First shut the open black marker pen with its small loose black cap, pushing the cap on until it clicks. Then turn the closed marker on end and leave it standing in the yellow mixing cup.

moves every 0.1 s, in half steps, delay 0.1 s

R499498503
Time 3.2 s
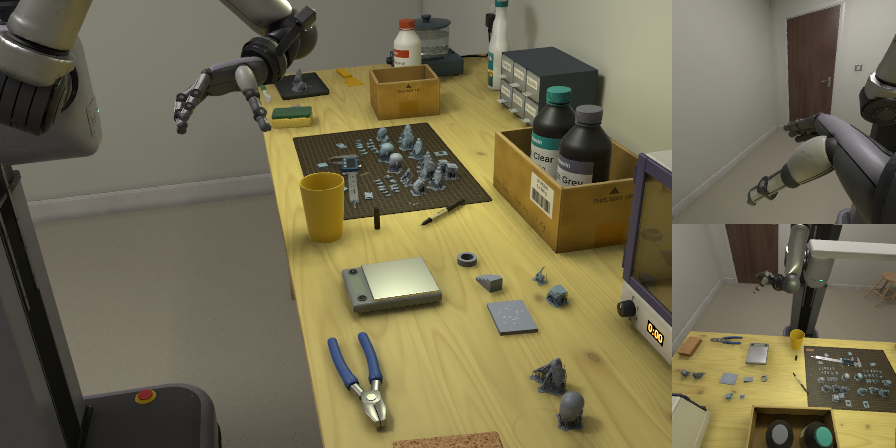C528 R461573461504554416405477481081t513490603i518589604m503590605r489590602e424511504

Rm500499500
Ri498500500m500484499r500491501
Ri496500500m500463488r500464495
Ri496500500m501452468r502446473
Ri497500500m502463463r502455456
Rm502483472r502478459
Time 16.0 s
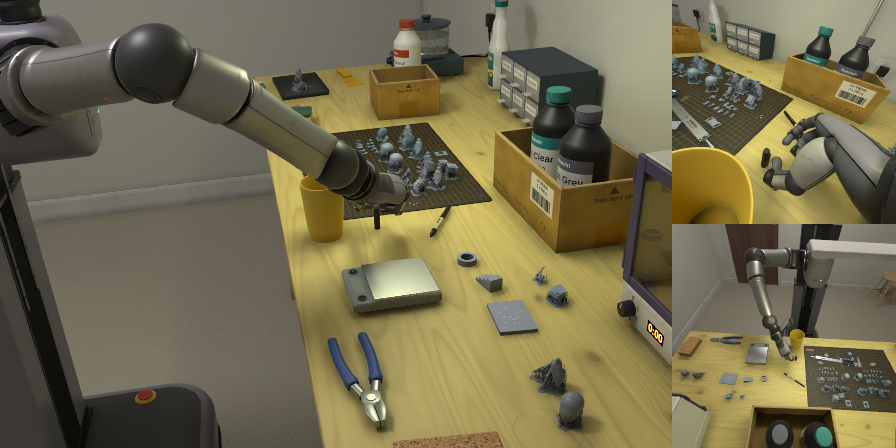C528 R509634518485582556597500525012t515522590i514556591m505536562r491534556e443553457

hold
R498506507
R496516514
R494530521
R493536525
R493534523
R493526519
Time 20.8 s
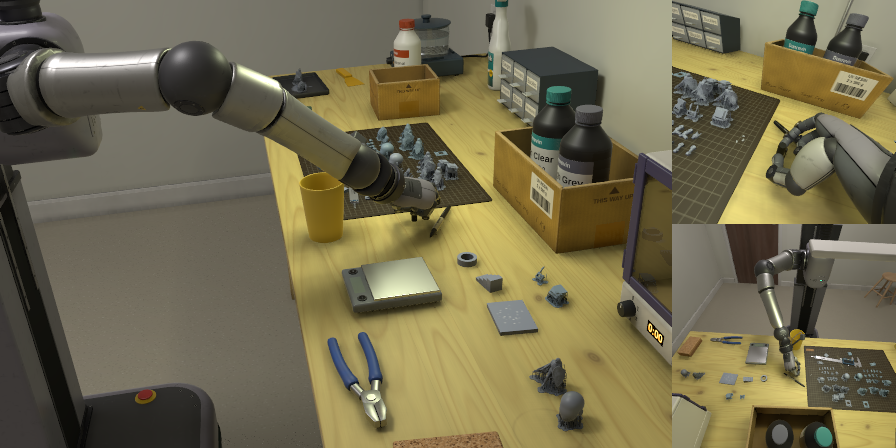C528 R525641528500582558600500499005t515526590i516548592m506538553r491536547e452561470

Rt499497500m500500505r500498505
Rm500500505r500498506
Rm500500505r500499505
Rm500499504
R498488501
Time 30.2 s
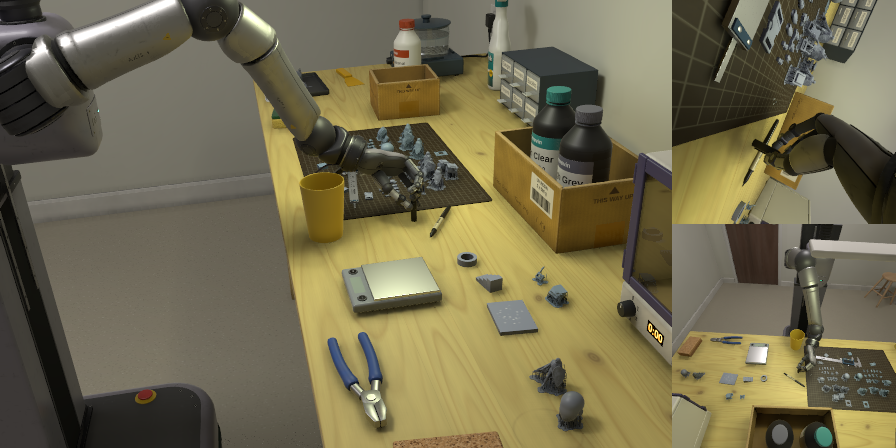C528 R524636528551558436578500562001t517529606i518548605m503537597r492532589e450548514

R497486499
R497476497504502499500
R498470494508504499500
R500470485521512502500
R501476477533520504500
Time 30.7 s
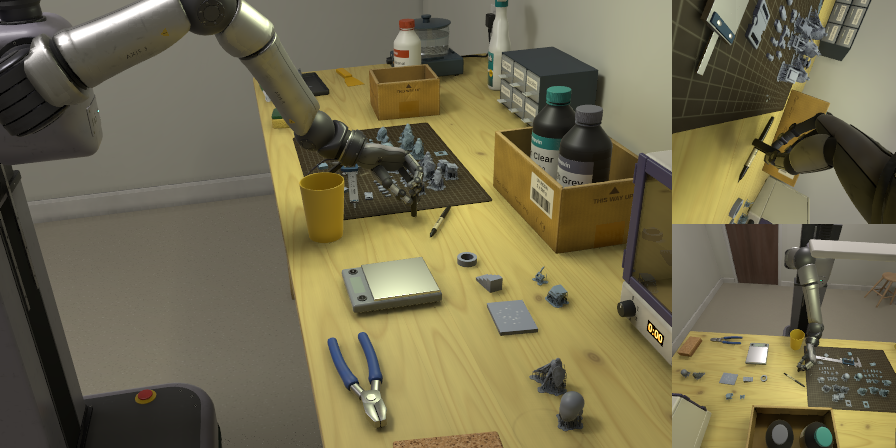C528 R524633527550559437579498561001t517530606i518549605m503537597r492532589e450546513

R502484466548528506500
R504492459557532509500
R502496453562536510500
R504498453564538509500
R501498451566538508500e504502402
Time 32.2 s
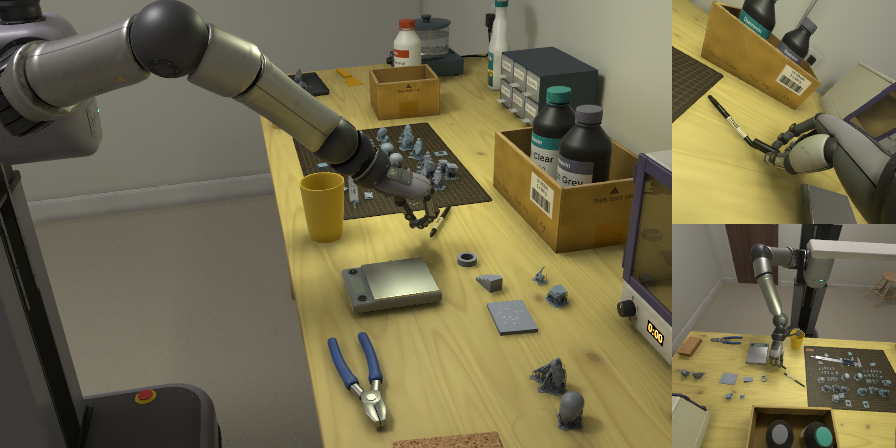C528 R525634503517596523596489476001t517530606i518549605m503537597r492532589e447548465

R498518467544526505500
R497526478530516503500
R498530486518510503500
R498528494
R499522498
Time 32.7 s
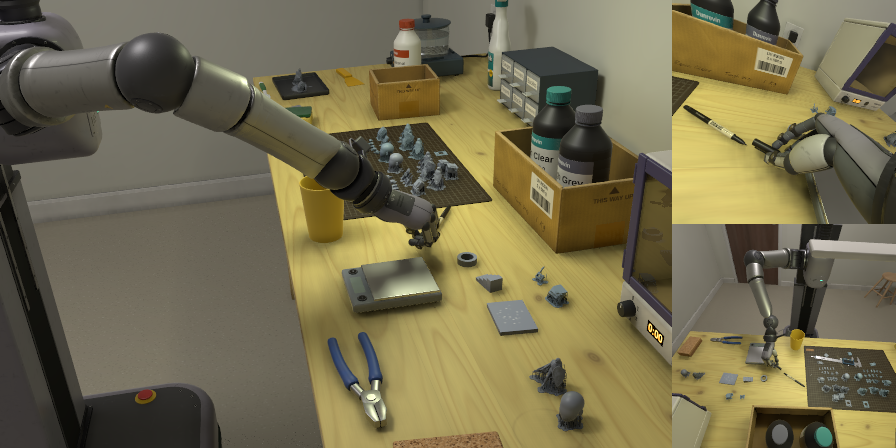C528 R524638498519588543592500461001t517530606i518549605m503537597r492532589e443555455

R500514500
hold
hold
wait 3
R497500505
R498504507
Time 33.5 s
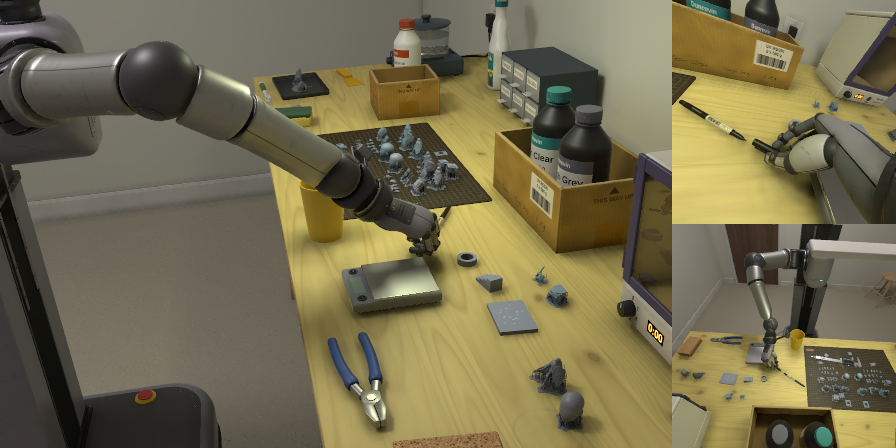C528 R525641498519588544592500461001t517530606i518549605m503537597r492532589e444558456

R501506508
R502508512
R505506515e506514506
R506504519
R507500521
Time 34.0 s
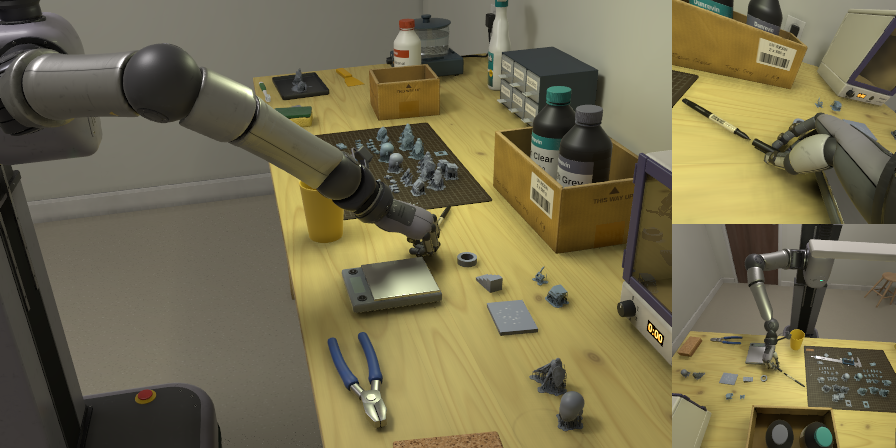C528 R525642500518588544592500461001t517530606i518549605m503537597r492532589e445559457

R507498523
R508498525
R508498525
R509498520
R505498517
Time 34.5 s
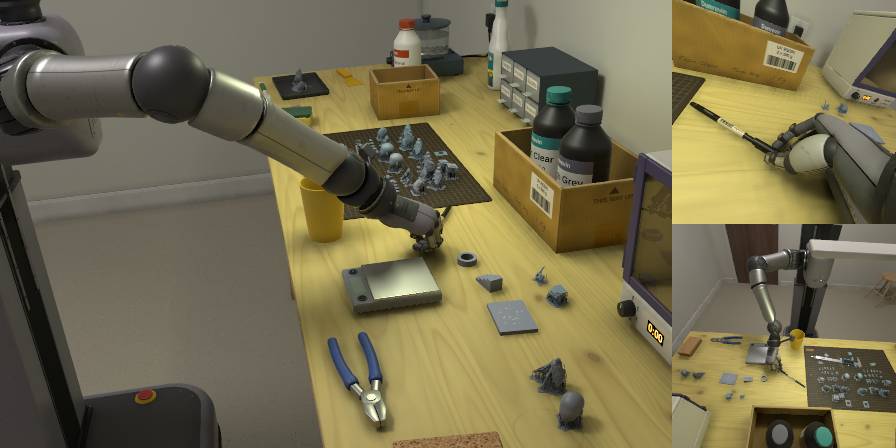C528 R527642504519588544592500461001t517530606i518549605m503537597r492532589e447560459

R504498511
hold
hold
hold
hold
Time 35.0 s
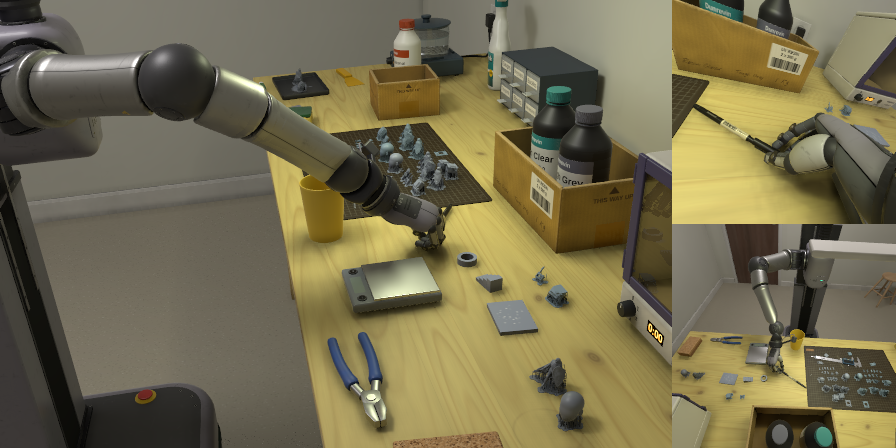C528 R528642506519588544592500461001t517530606i518549605m503537597r492532589e448560461

R499498504
R501498508
R504498511
R504498513
hold
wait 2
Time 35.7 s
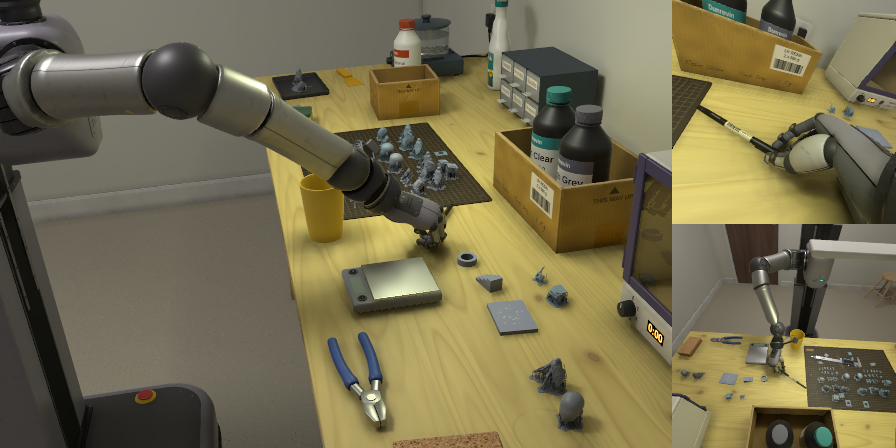C528 R528642508519588544592500461001t517530606i518549605m503537597r492532589e449560463

hold
R499490504487500506500
R499482504476502510500
R500472506467502515500
R501470508467502515500
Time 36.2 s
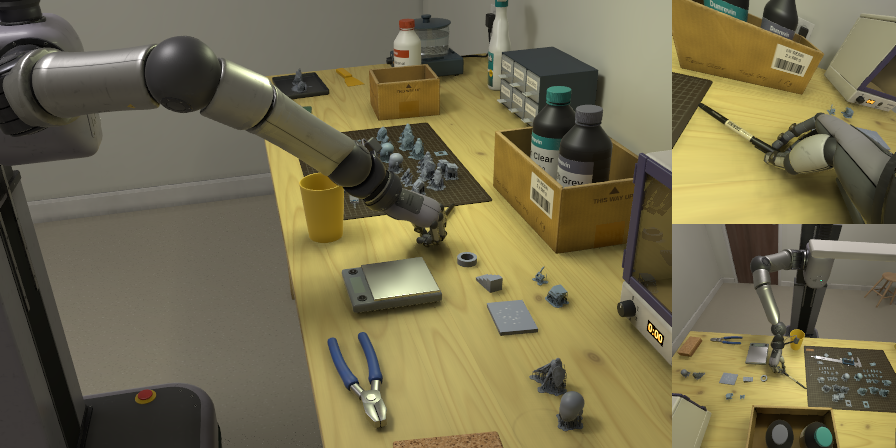C528 R529642508517590540592501461001t517530606i518549605m503537597r492532589e450557466

R502470508467502515500
R502470508471502514500
R503472510472500511500
R504472511474500510500
R506472511474496510500
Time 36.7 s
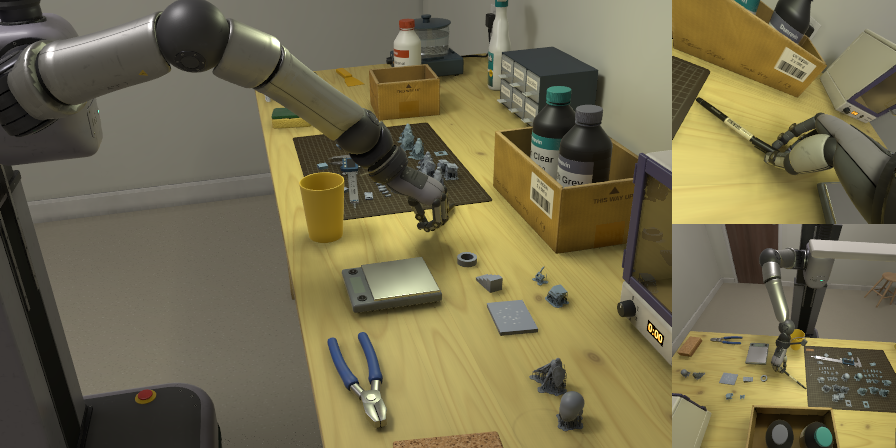C528 R529637508508598520591501459001t517530606i518549605m503537597r492532589e452549478

R511470509473492513500
R515468508473486513500
R519466507471482514500
R523462507468476512500
R528460508466472511500
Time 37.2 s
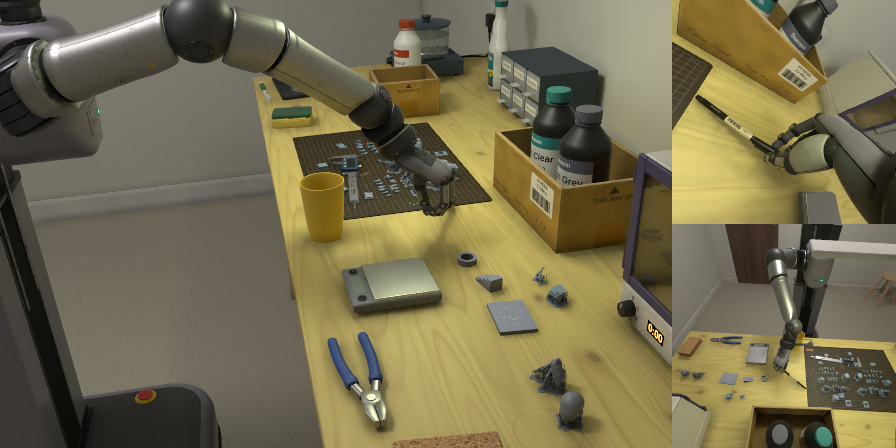C528 R531631509500600502594501465001t517530606i518549605m503537597r492532589e453549484

R531460511463470510500
R530462516463468508500
R529464518462466506500
R528466521462466506500
R526468523461464504500
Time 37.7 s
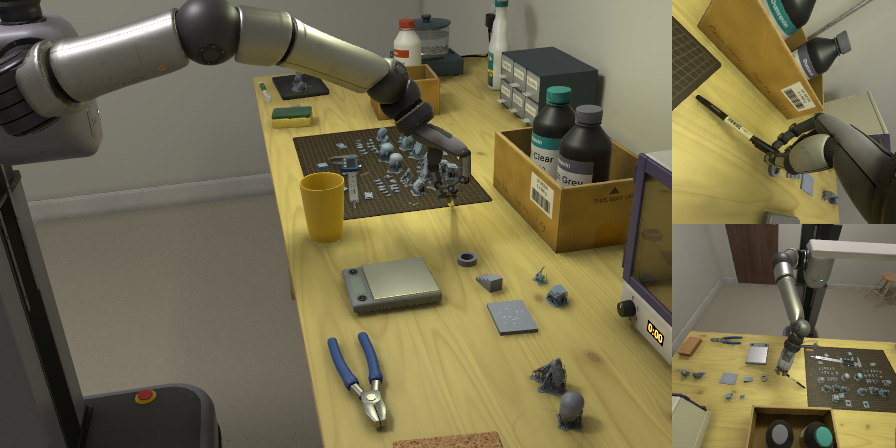C528 R537624510495597477599501484001t517530606i518549605m503537597r492532589e454551491

R525468526461466502500
R519474526466468500500
R514478523472474498500
R509482520478478497500
R508484518480480498500
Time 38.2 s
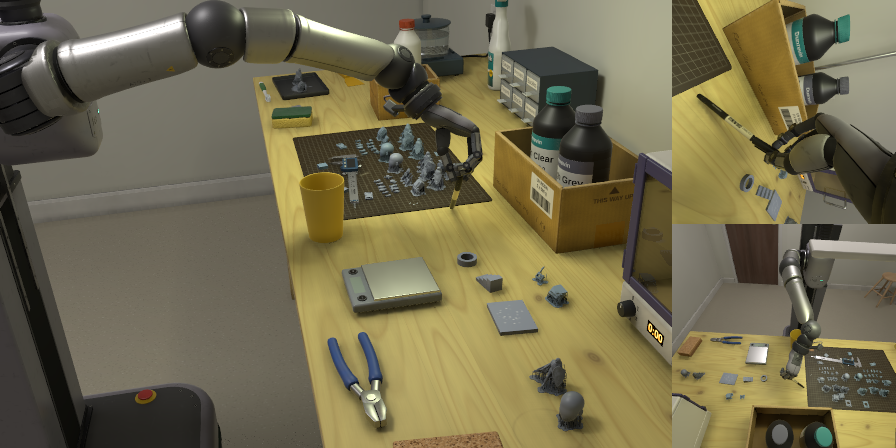C528 R542618514501589454600501505001t517530606i518549605m503537597r492532589e455554499

R506486519480480498500
R504488520480480498500
R502488520480480496500
R502488520480480496500
R502488520482480495500
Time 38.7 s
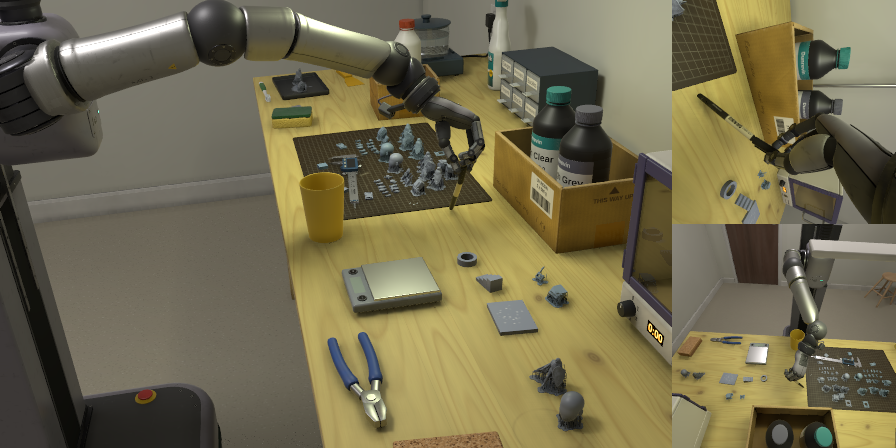C528 R544616517510582443598502519001t517530606i518549605m503537597r492532589e454554503

R501488523482480495500
R499490523482480495500
R499490523481480493500
R496490528480474492500
R496488535478468490500
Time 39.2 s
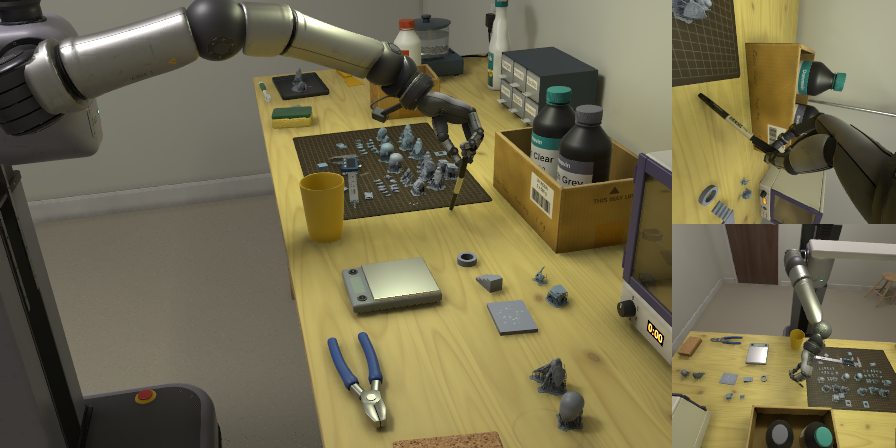C528 R545614521520574435595502532001t517530606i518549605m503537597r492532589e454553506

R492490534480468492500
R491490530485470492500
R490494526487472494500
R489494525490474495500
R488496523490474495500
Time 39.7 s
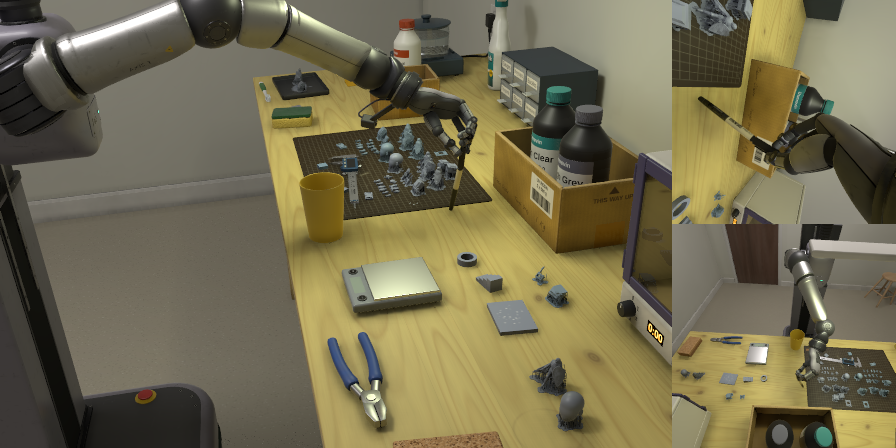C528 R545612527538564433587501550001t517530606i518549605m503537597r492532589e452549507

R488496521491476492500
R486496521491476492500
R483496520491476492500
R483498518491474492500
R481500519491474492500
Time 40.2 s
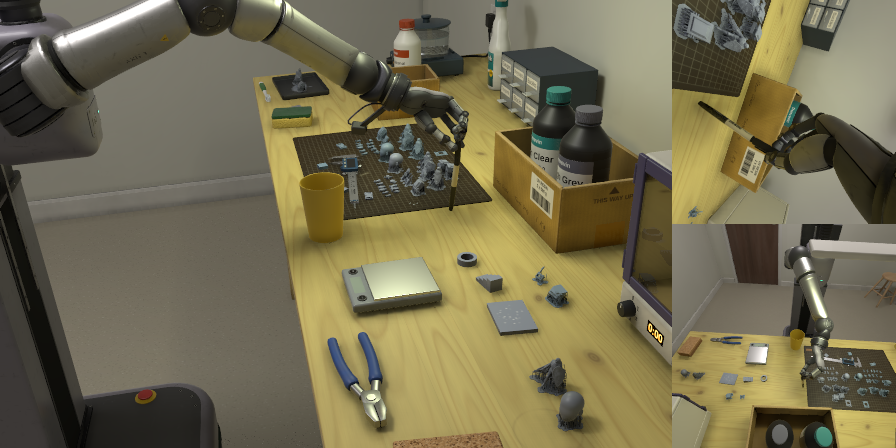C528 R543611531551558437577501564001t517530606i518549605m503537597r492532589e451544507

R480500517491474492500
R481500514491476492500
R485498511494482496500
hold
R495498504
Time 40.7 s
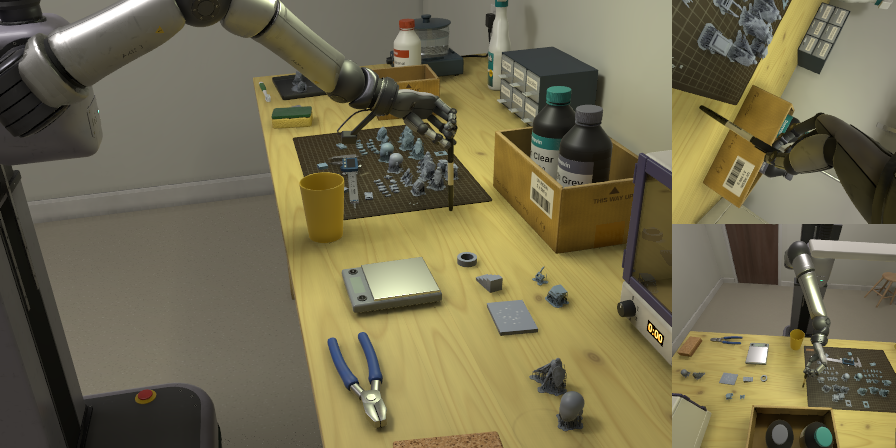C528 R540611534564551443566502575001t517530606i518549605m503537597r492532589e450541506

hold
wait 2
R499498503502500499500
R501498502
R501498504504500499500
R501498504
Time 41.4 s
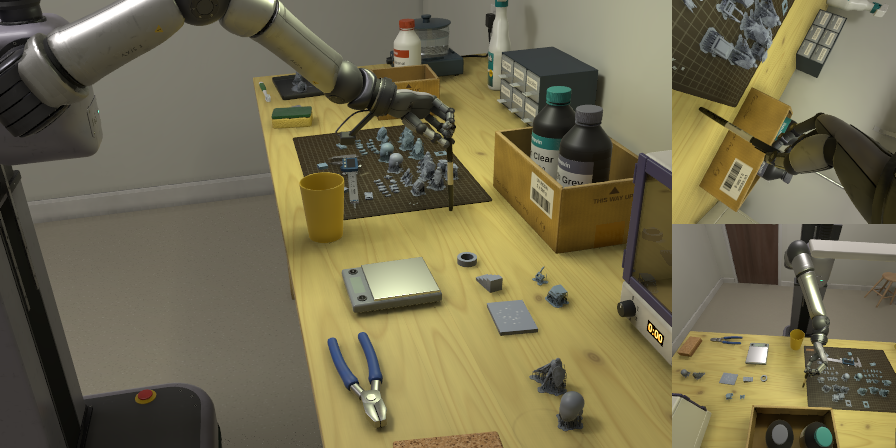C528 R540611535565551444564501577001t517530606i518549605m503537597r492532589e449541505

R501500504
R499502503
R499504503
R498504501
R498506501
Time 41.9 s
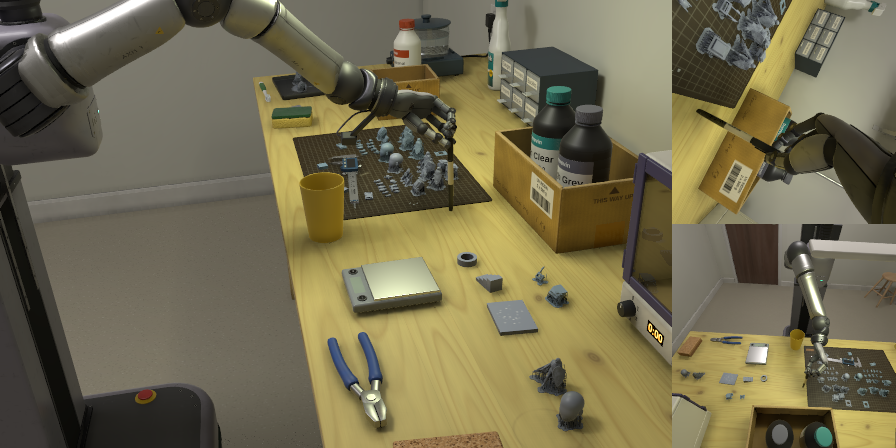C528 R540611535566552445564500577000t517530606i518549605m503537597r492532589e450541505

R498506501
R498508501501500502500
R498510501t501499499m500500501
R498510501t501498499
R500510500
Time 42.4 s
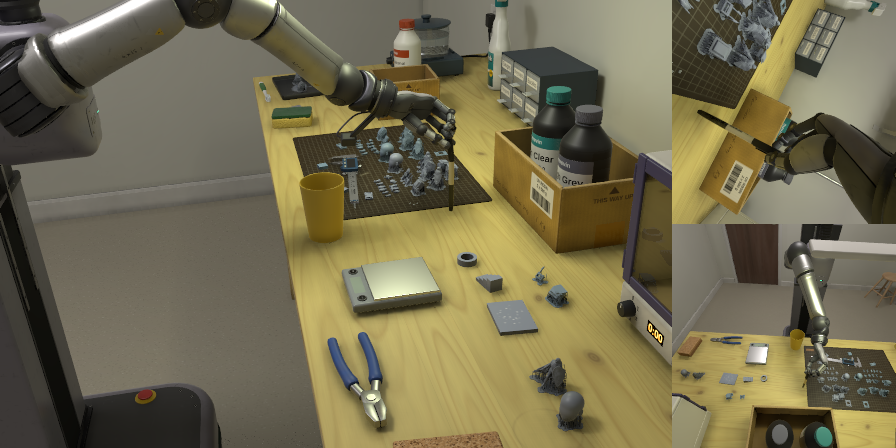C528 R540612535566552445564500577001t517530606i518549605m504537597r492532589e450542506

Rt501500499
Rt501503499m499502502
Rt502506499
R498510501
hold
Rt499502500m500501501
Rt499503500
R500506500t499504500
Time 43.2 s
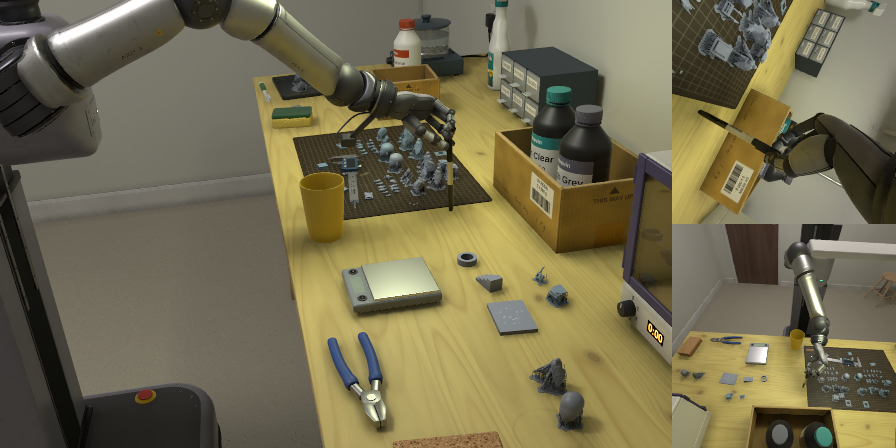C528 R540612535566552445564500577000t517529605i518548605m504536597r492532589e450542506

R500502500t500505499
R500496500t501506499
R500488500
R498484501
R498482501t500501499
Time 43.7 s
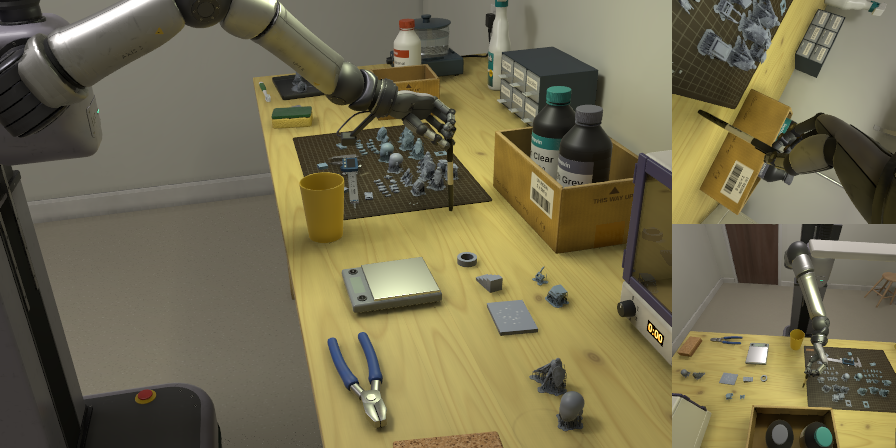C528 R540612535565552445564500577000t517530606i518548605m504537597r492532589e450541506

Rt499499499
Rt499498499
hold
Rt501502498
Rt502506498
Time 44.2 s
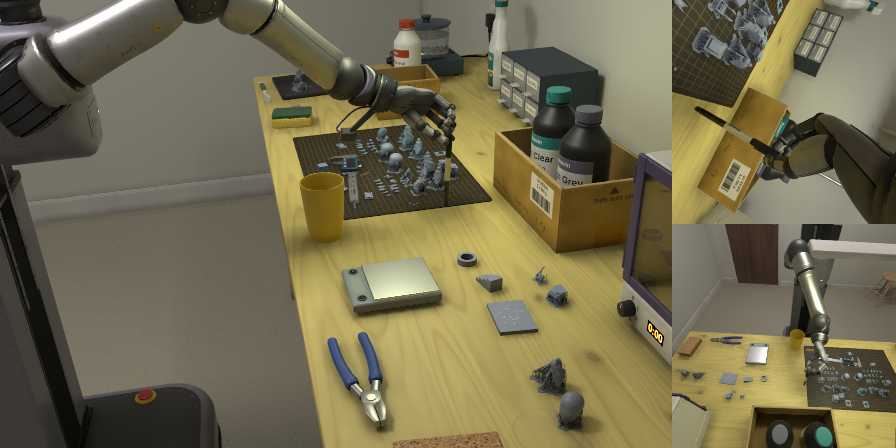C528 R540610535565552445564500577002t517527605i518547604m504537597r492532589e449540505

hold
Rt499503500
Rt498503500
Rt498503501
hold
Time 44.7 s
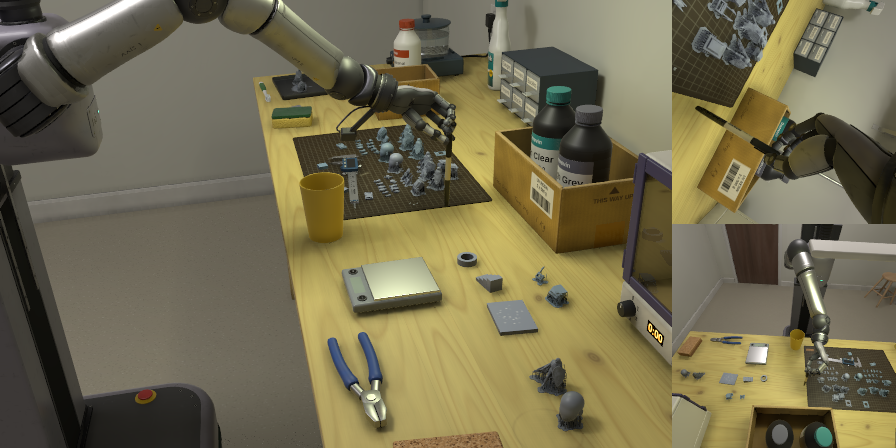C528 R540610535565552445564500577002t517528605i518547604m504537597r492532589e449540505

Rt500503500
Rt501505499
hold
hold
Rt501502499
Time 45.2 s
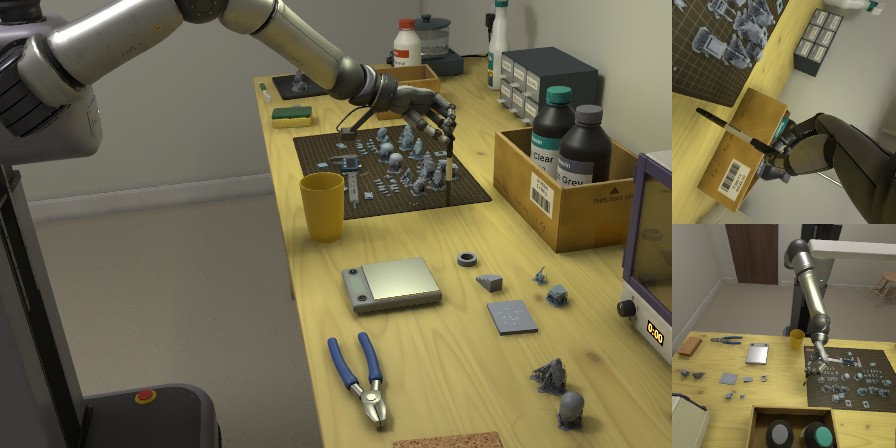C528 R540610535565552445564500577001t517529606i518548604m504537597r492532589e449540505

hold
R498492501t501501499
R498480501t501502498
R498460501t501503498
R499434503t502505498
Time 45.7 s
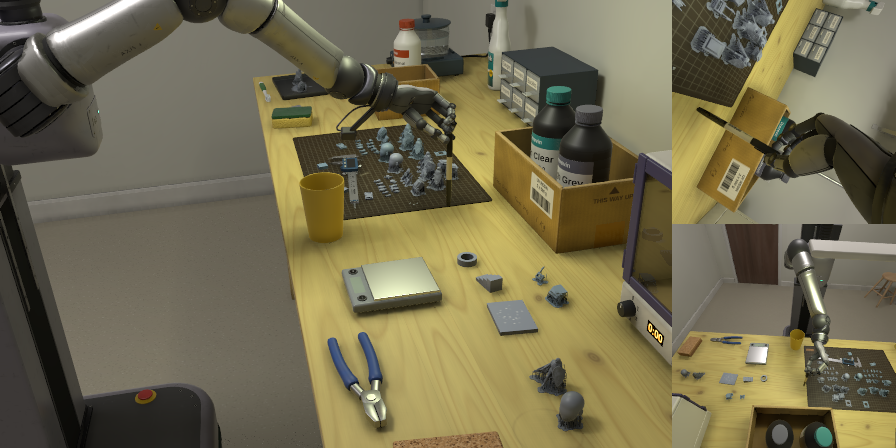C528 R540609535565552445564500577001t517528605i518547604m504537597r492532589e449539505

R499410503
R497392503e468442493
R492388501
R484392497500502500500
R468408491500504500500
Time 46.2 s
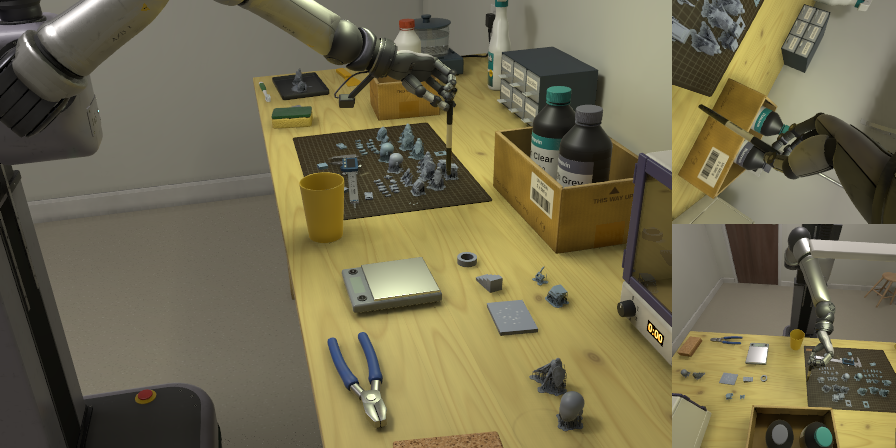C528 R540593535565552445564500577001t518529604i518548605m504537597r492532589e444530505

R445432484501508502500
R421458477503512501500
R402478470503514503500
R392490465501516504500
R385494463501516504500
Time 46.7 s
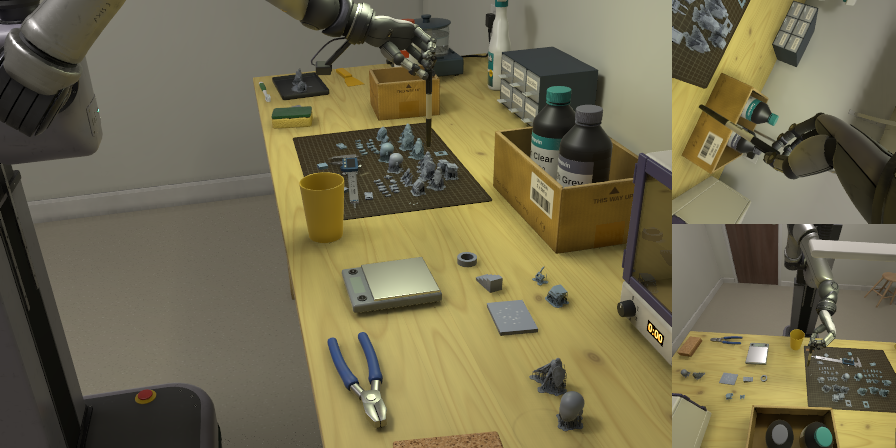C528 R530580532562554442568500573001t519529604i518548605m504537597r492532589e435518502

R385498463501518504500e436452472
R383498464501518504500
R383500464501518504500
R383498464501516504500
R390504464502516506500
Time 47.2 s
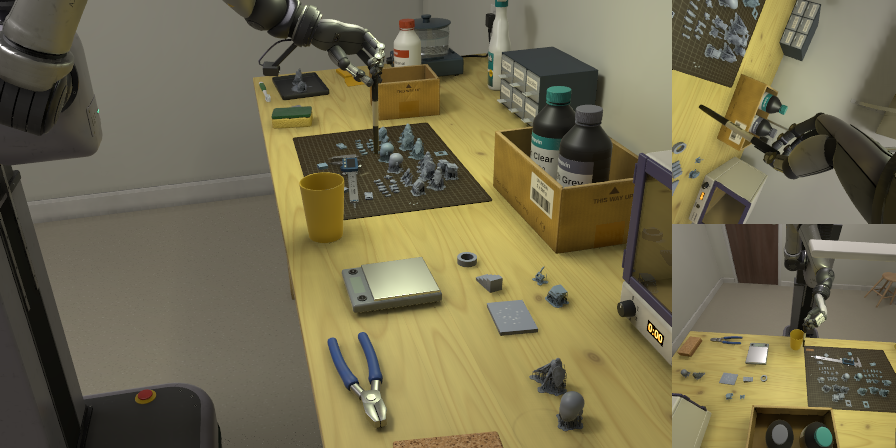C528 R507580525554555437576501566001t519529604i518548605m504537597r492532589e422508497

R403514466502514506500e462480466
R423534470504512507500e494496460
R452556473506510506500e523512465
R478576478509506508500
R496588480511504507500
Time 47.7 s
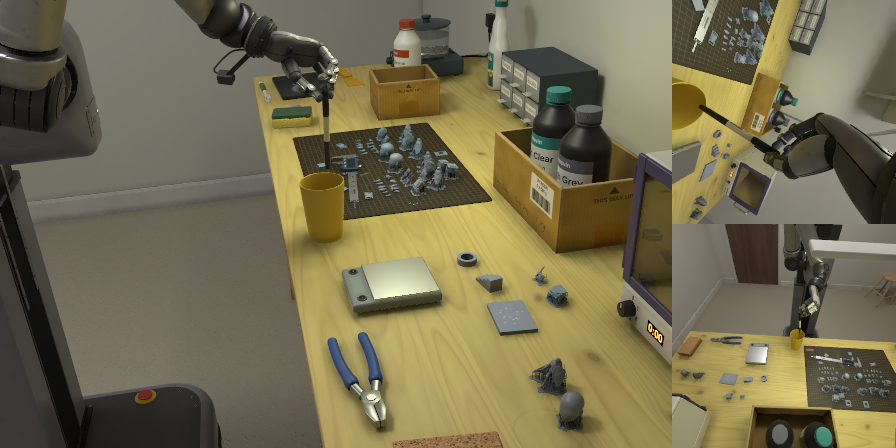C528 R489584518546559434581502559001t519529604i518548605m504537597r492532589e416505490

R505590484511502509500
R510588484511500509500
R510582484511500509500
R510572486511500507500
R507558489508500506500
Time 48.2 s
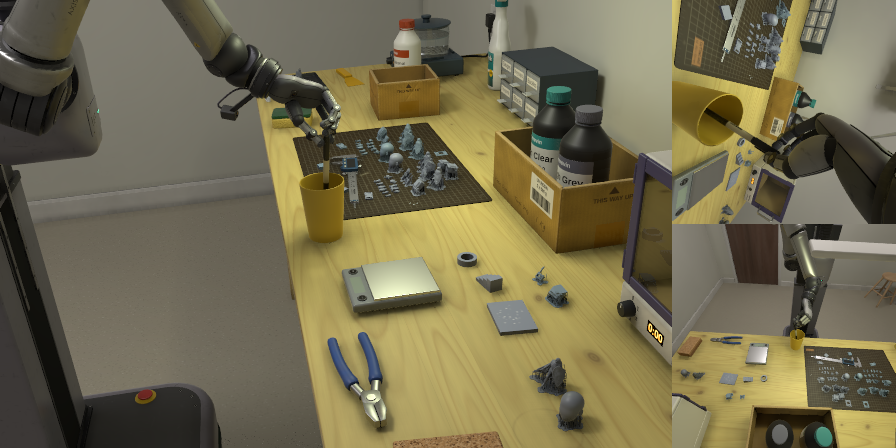C528 R490601514542566438582503558001t519529604i518548605m504537597r492532589e427512489

R504544494
R501530497
R500520500
hold
R498504501
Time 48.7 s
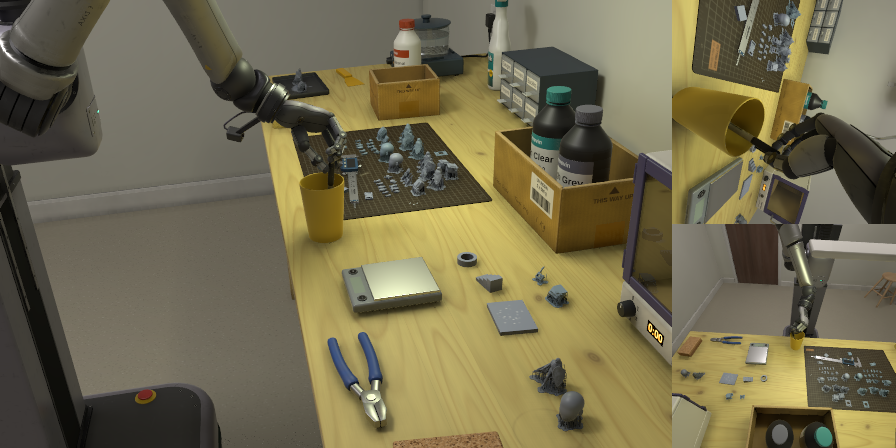C528 R491610513540569440582503558001t519529604i518548605m504537597r492532589e433517488

hold
R498500501
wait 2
Rt502494500i500502500
Rt503493500i499502500
Rt505492500i499502500
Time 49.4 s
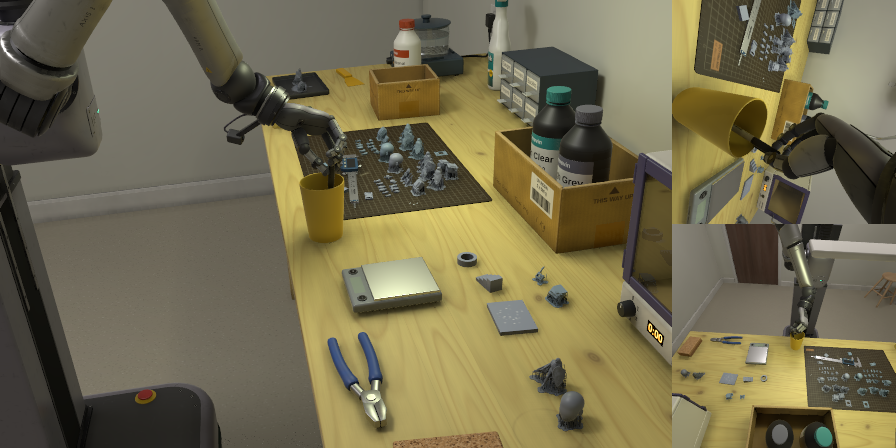C528 R491611513540569440582503558002t519528604i518548605m504537597r492532589e433517488

Rt500491501i499502500
Rt497492501i500502500
Ri500502500
Rt497497500i500502500
Rt498498500i500503500
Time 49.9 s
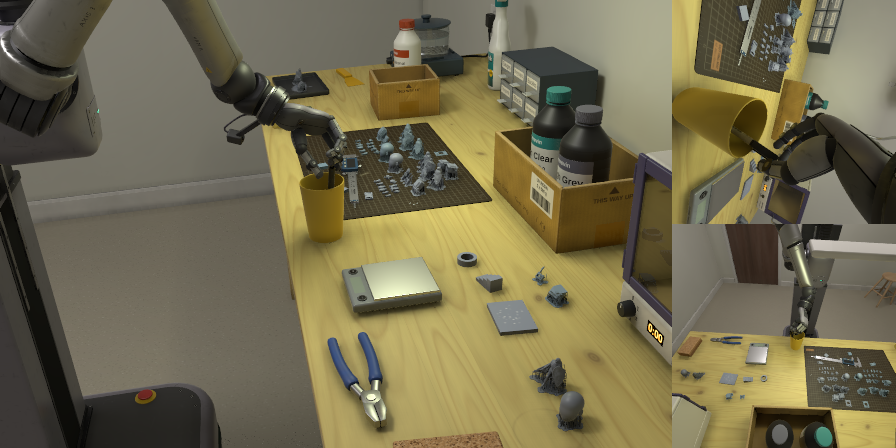C528 R491611513540569440582503558015t519516605i518551604m504537597r492532589e433517488

Ri500503500
Ri500504500
Rt499500500i500504501
Ri500504501
Ri500504501
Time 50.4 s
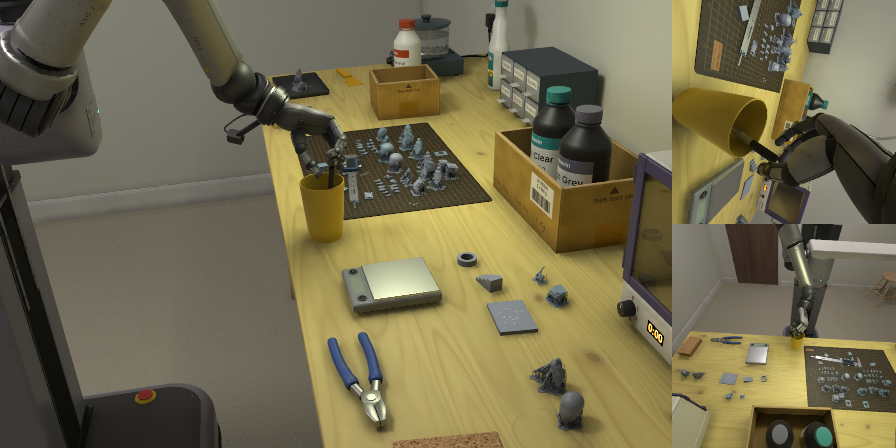C528 R491611513540569440582503558020t517515605i518557605m504537597r492532589e433517488

Ri500503500
Rt500501500i500504500
R497494503
R496486506e495496491
R491472511e483486493
R487458519e472476496
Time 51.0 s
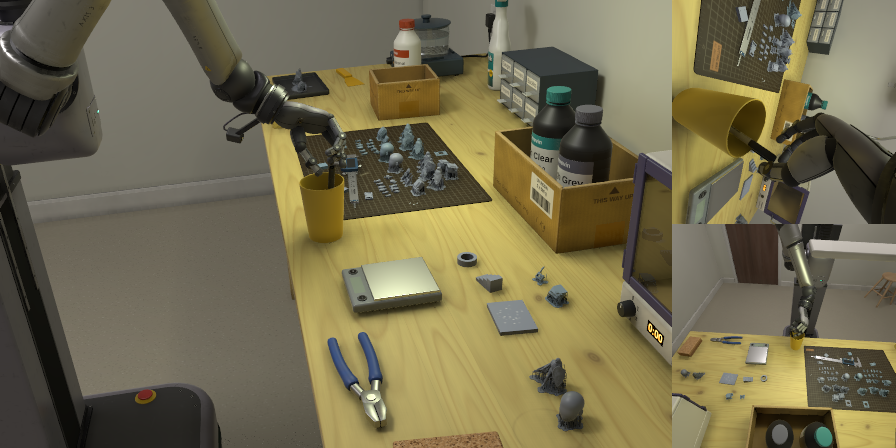C528 R491610513540569440581503558021t517516605i518562605m504537597r492532589e433517488

R481438527e457464503
R476424537
R472414543
R470416543
R474428538
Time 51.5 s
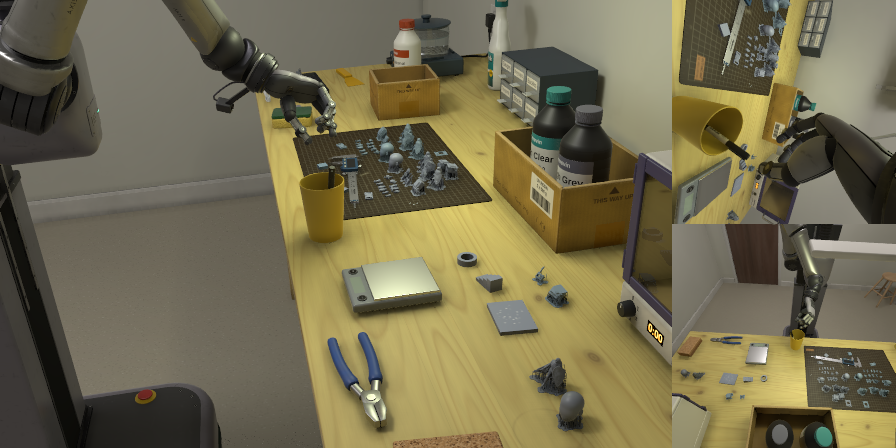C528 R487597519540569440582503558021t517516605i518562605m504537597r492532589e425510488

R479446528
R487468519
hold
hold
hold
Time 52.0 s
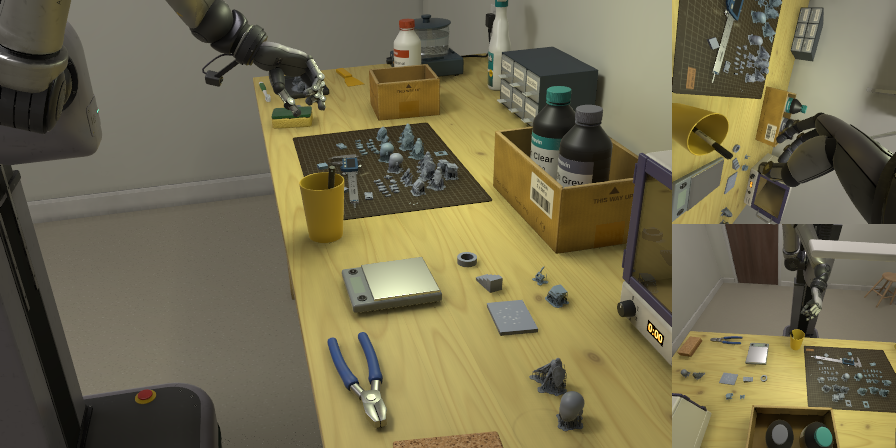C528 R484589523540569440582503558021t517516605i518562605m504537597r492532589e417506489

R500498500
hold
hold
hold
hold
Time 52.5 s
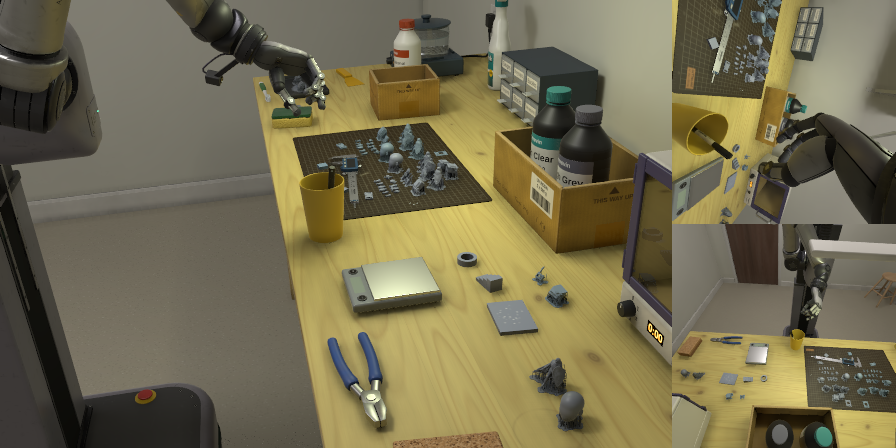C528 R484589523540569440582503558021t517516605i518562605m504537597r492532589e417506489

hold
hold
hold
hold
hold
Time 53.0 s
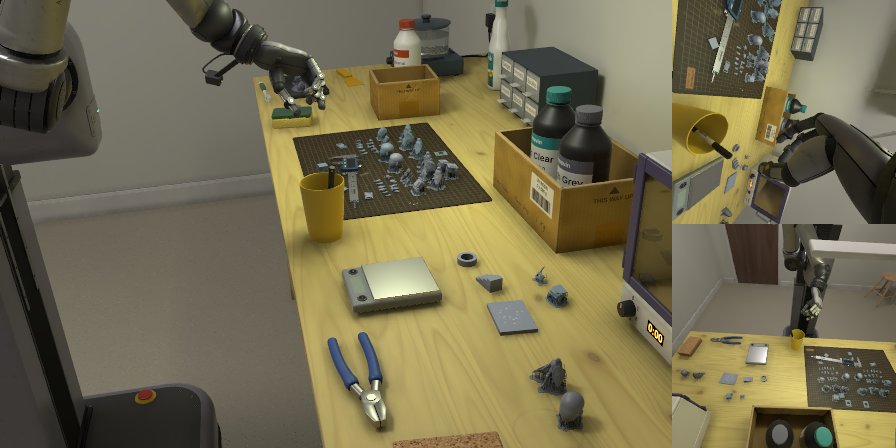C528 R484589523540569440582503558021t517516605i518562605m504537597r492532589e417506489

done
